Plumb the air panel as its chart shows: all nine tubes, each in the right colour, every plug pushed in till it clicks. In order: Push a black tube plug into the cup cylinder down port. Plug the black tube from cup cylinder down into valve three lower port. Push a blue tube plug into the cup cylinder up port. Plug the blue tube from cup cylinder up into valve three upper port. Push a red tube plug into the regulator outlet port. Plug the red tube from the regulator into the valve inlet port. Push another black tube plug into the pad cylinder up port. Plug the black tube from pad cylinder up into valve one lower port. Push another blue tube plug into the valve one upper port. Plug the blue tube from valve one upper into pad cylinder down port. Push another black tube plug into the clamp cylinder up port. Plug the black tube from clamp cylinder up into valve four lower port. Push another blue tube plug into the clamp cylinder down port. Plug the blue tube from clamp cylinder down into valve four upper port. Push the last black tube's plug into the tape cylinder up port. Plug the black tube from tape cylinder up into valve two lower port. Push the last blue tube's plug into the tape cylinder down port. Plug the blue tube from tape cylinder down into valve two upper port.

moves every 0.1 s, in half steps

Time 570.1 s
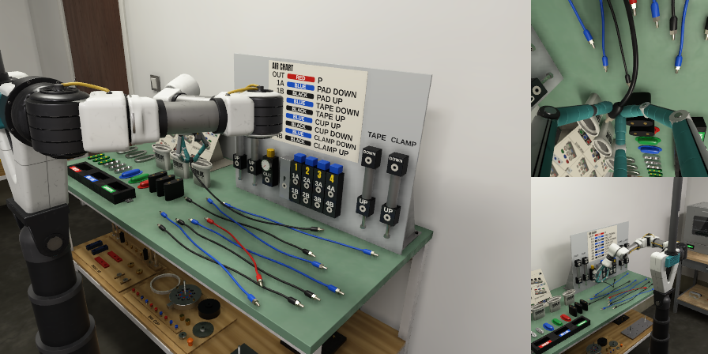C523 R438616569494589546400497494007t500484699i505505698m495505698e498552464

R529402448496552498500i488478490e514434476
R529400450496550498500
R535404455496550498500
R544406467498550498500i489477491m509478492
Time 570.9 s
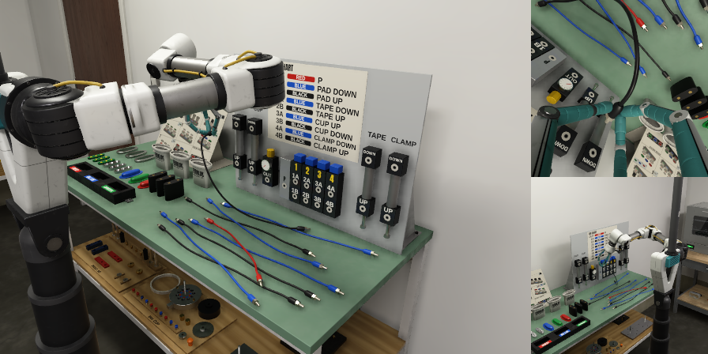C523 R456591562519590540411499546007t500484699i505505698m495505698e498534462

R579508589498544498500
R581516597500536498500t500525491i493483494m505483495e467504558
R579518591500522498500t500527489i491481492m507481493
R573516583500512498500t500530488i488479491m510479492
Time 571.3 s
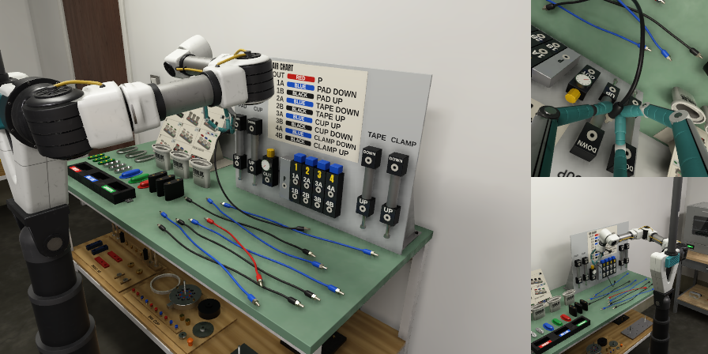C523 R470594577528590533424500565007t500484699i505505698m495505698e492534472

R559512565t500531487i487478490m511478491
R543510549m510478491
R524506528i488478490
Rt500524491i495484495m503484496
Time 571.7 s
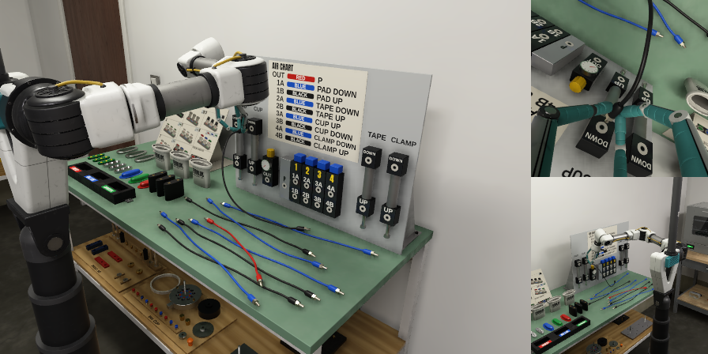C523 R479596587529590532425500566007t500484699i505505698m495504698e490536477

Rm503485496
R498498500502500498500
R496498500
hold
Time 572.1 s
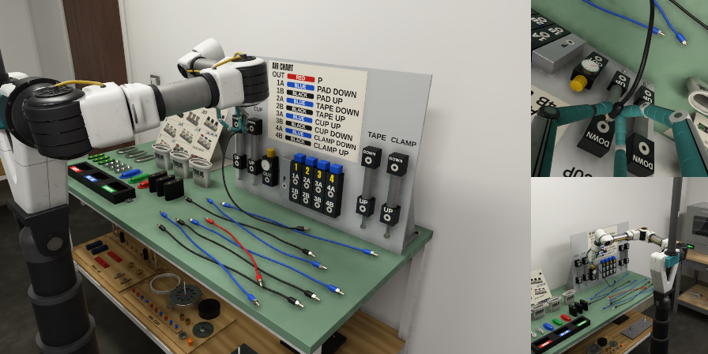C523 R480596587529590533425500566008t500484699i505505698m495505698e490536477

hold
hold
R500498506498500502500
R504498510
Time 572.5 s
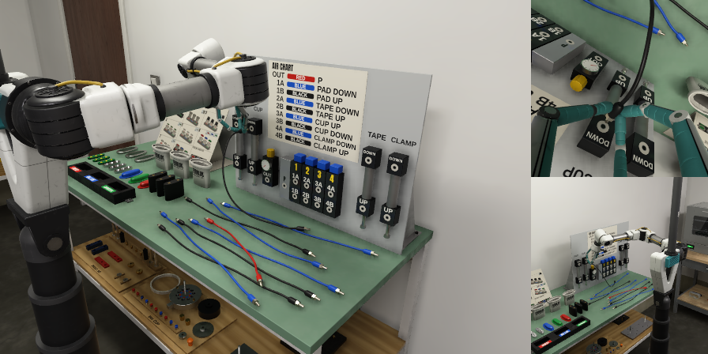C523 R480596587529590533425500566008t500484699i505505698m495505698e490536477

R506498514498498502500
R506498514
R506498512
R506498510
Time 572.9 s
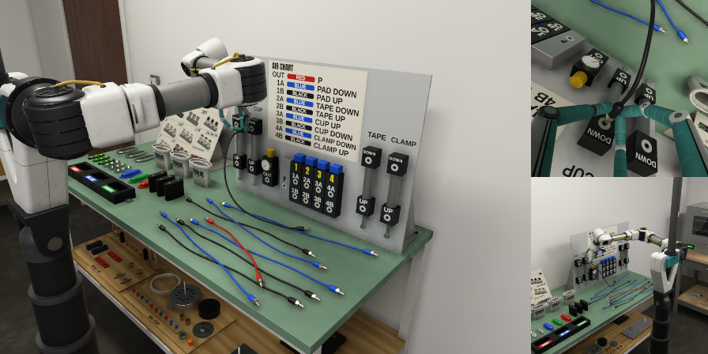C523 R481596590528590532424500566008t500484699i505505698m495505698e489537478

R508498512
R508498514
R510498514
R508496512
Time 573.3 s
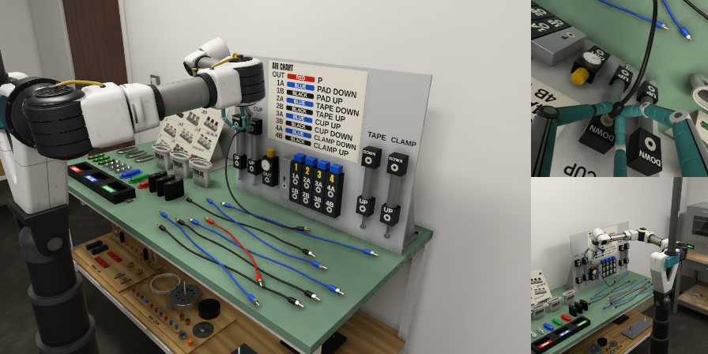C523 R483596591528590532424500565008t500484699i505505698m495504698e488537480

R506496510t500526490i492481493m506483495
Rt500529488i489479491m508481493
Rt500531487i486478489m510479491
Rm510479492
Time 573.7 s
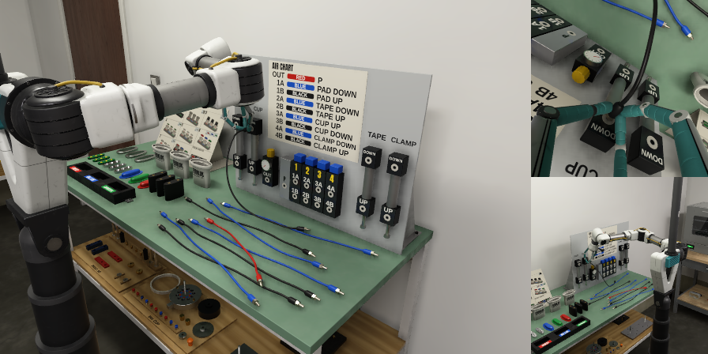C523 R484596592528590532424500566007t500484699i505505698m495504698e487537480

Ri487478490m509479492
Ri488478490
Rm508478492
R500498502t500516495i493490496m505491497
R496498498t500501500i499500500m500500501
Rt500499500i501500500m499501500
R494498498t500498500i501500500m498501500
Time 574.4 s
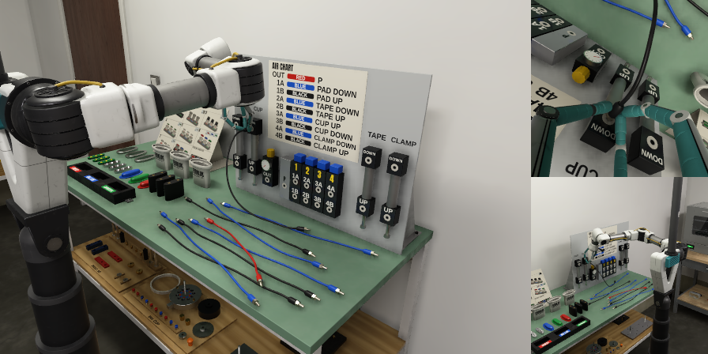C523 R484596592528590532424500566009t500483700i506506698m495505698e487537480

R494498498t500499499i502500499m498501499
R494498496t500498500i503500500m497501500
R492498494494502504500t500495500i510504501m491504501
R488498490488502510500t500495500i510504501m490504501
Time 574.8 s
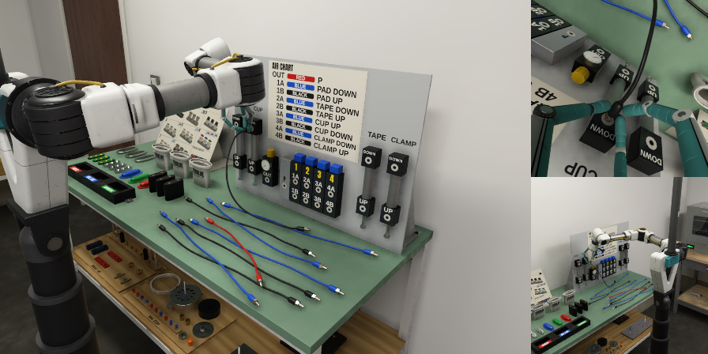C523 R483596592528590532424500565015t500480699i508507698m492506698e487537480

R482498486480504516500t500498500i508503501
R478500484476502520500t500502500m496502501
R480500484478502518500t500504501i497498501m503498501e478490524
R486500488t500505500
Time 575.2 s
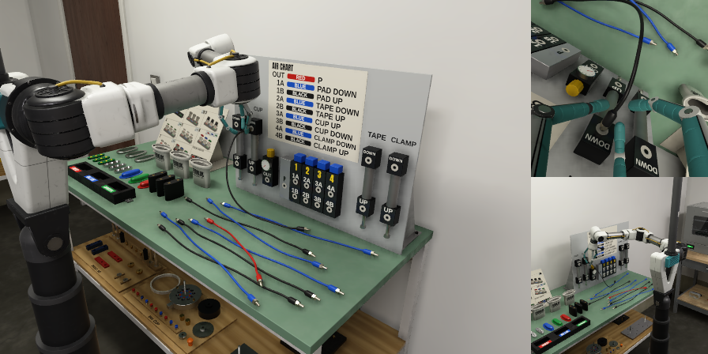C523 R481597589520595522426500567029t500477699i518510699m482510699e484536484

R492498492t500505500i496497500m504497500
R498498494t500506500i495497500m505497500
R500498496t500505500i495497500m505497500
Rt500505500i495497500m505497500
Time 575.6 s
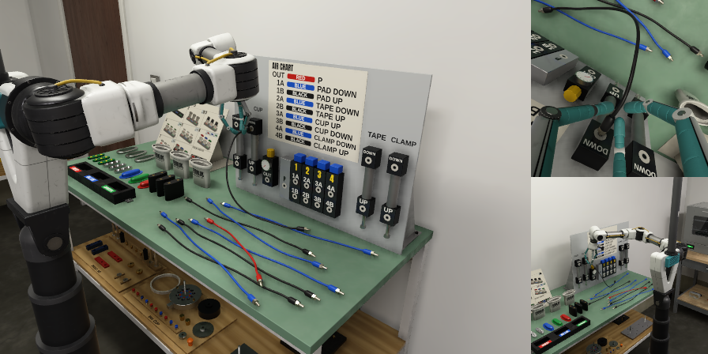C523 R480597587517597518426500567013t500485700i511506700m489506700e484535484

R500498500t500506500i495497500m505497500
Rt500505500i495497500m505497500
R500498500t500506500i495497500m505497500
Rt500507499i494496499m506496499
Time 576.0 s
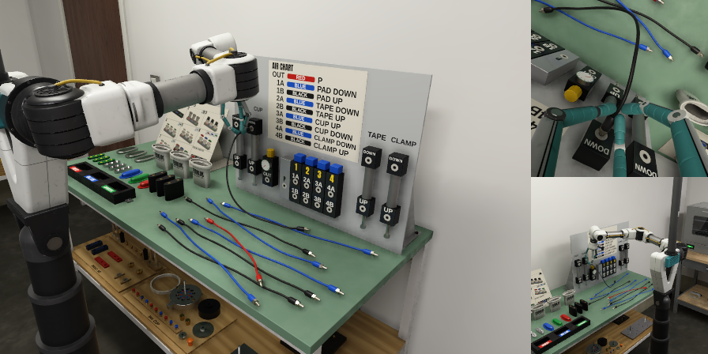C523 R480597587517597518426500567007t500489701i508505701m493505701e484535484

R500496502t500503499i493495499m507496499
R500494504i496497498m507495498
R502492508t500513496i487491494m513492494
R506494510t500529488i469482482m531482482
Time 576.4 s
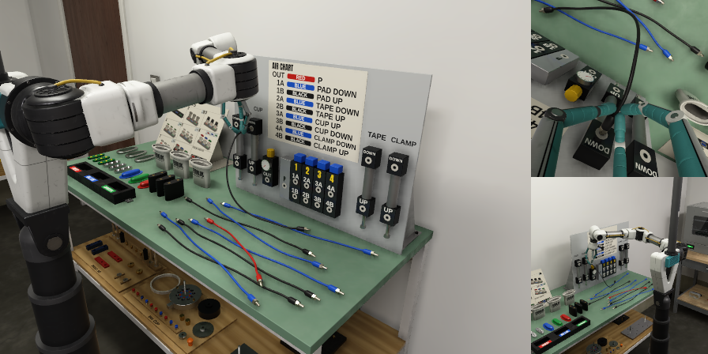C523 R480597587517597518426500567004t500489701i506504701m495504701e484535484

R508494512t500541479i454472468m546473468
R510494514t500543477i452470465m548470465
R512496516m546470466
R512496516
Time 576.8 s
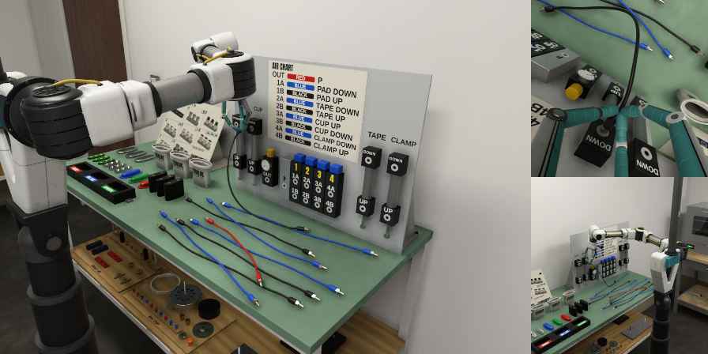C523 R481596588516597517426500567000t500492699i504505699m498504699e482535485

R514496518t500541478
R516496518
R518496518
R516496518
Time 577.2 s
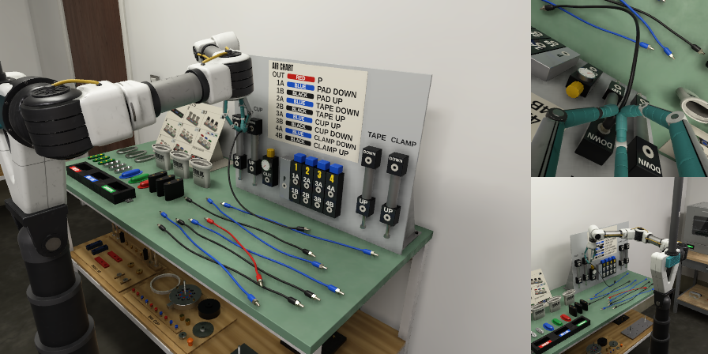C523 R482596589516597517426501567000t500492699i504505700m498504699e481535487

R514496516
R508498510
R504498504
R500498500
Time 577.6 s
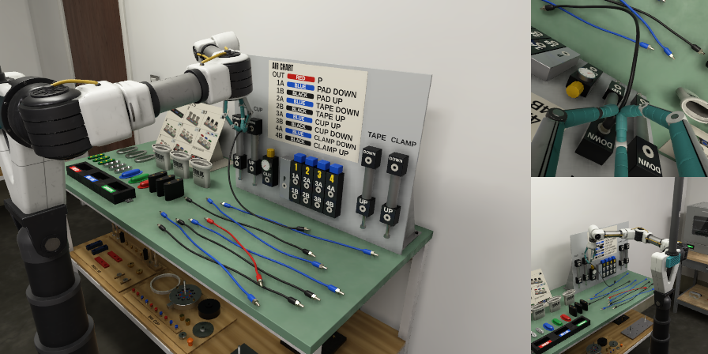C523 R482596589516597517426501567000t500492699i504505700m498504699e481535487

R500498500
hold
hold
hold
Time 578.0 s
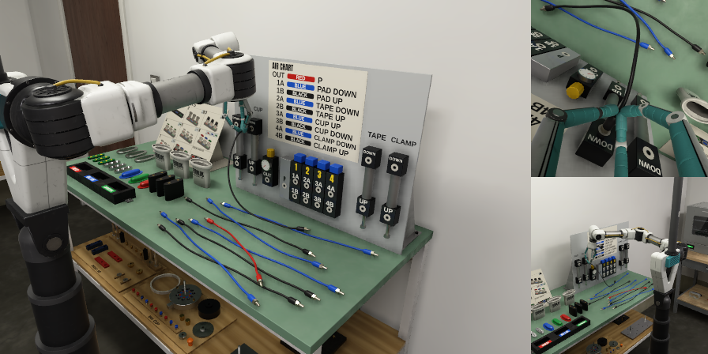C523 R482596589516597517426500567000t500492699i504505700m498504699e482535486

Rt500537481i457472470m542473470
Rt500520491i476484486m522484486
Rt500500498i501498497m497498497
R500496504t500492500i510503500m488504500
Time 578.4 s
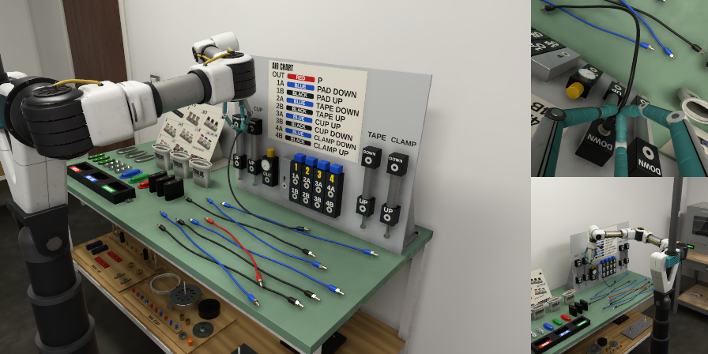C523 R481596589516597517426501567002t500490699i505505699m497505699e482535486

Rt500492501i511504501m487504501
Rt500493501i510503501m487504502
Rt500498500i503501500m491502501
Rt500501500i499500500m498500501
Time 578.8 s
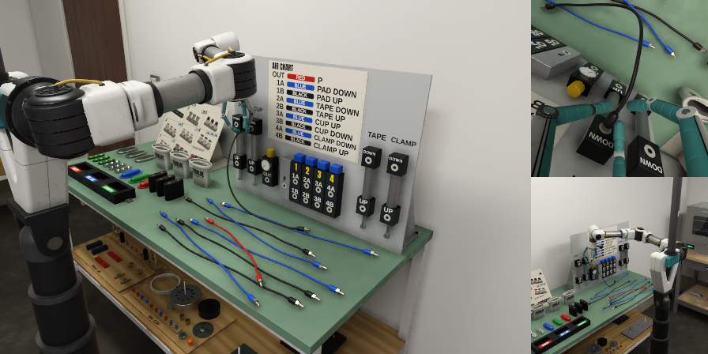C523 R482596589517597518426500567024t500482700i516509700m484509699e483535485

R490488494t500497500i502502500m498502500
R484470486m500502500
R470456466500504500500
R453454443500510500500e525474462
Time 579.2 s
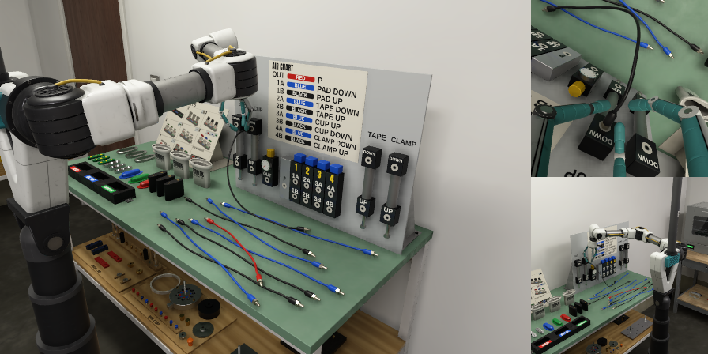C523 R481594588517597518426500567029t500479700i518510699m482511700e484534484

R465480422502520500500e539482447
R499518416504530498500
R541554417504538498500
R567576427504544498500
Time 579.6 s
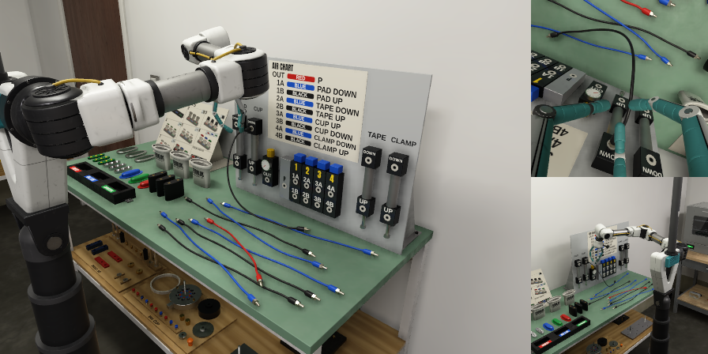C523 R479593574521596518437499577030t500479700i518511699m482511700e491533474

R579582435504546498500
R581584439504546498500
R581584439504544496500
R581584439504544496500e529542446
